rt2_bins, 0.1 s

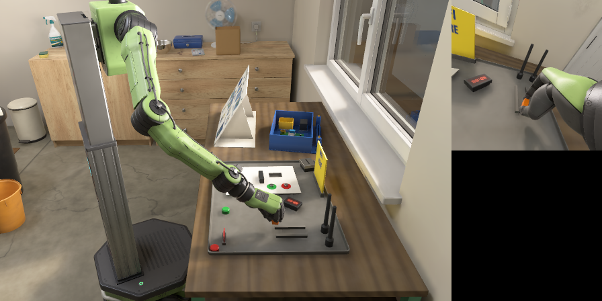R 323 -652 56, 31 2 -95, 68 -71 20, 8, tips 15 29 124, 16 59 126, 7 45 63, -10 43 56. Base. Camera -195 -1412 825, 36 79 -49, 90 -43 -2

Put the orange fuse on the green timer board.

0 144 133 132 125 127 121 255 128 128 128 128 128 128 128 128 128 128 128 128 128 128 128
